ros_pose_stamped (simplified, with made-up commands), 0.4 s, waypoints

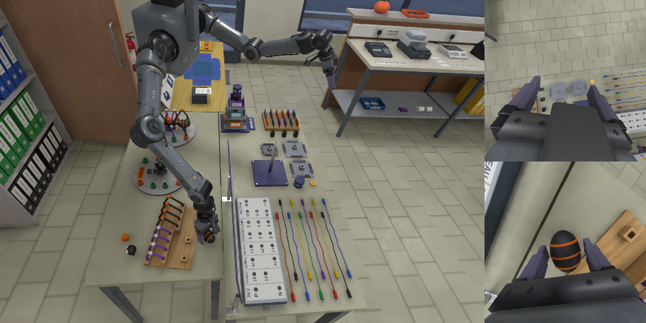R 388 -625 48, 13 -16 -98, -50 -86 7, 68. L 775 92 521, 50 7 -87, 4 -100 -5, 94. Base. Camera 581 -1140 1133, -11 68 -73, 97 24 8
right_pose: {position: {x: 0.3876, y: -0.6250, z: 0.0482}, orientation: {x: 0.961, y: -0.258, z: 0.084, w: 0.059}}
right_gripper: {position: 0.0680}
left_pose: {position: {x: 0.7753, y: 0.0922, z: 0.5209}, orientation: {x: -0.966, y: -0.011, z: -0.257, w: 0.031}}
left_gripper: {position: 0.0940}
base: {forward: 0.0000, left: 0.0000, turn_left: 0.000}

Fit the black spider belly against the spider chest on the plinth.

right_pose: {position: {x: 0.3877, y: -0.6248, z: 0.0485}, orientation: {x: 0.963, y: -0.250, z: 0.086, w: 0.058}}
right_gripper: {position: 0.0280}
left_pose: {position: {x: 0.7752, y: 0.0921, z: 0.5208}, orientation: {x: -0.967, y: -0.009, z: -0.254, w: 0.032}}
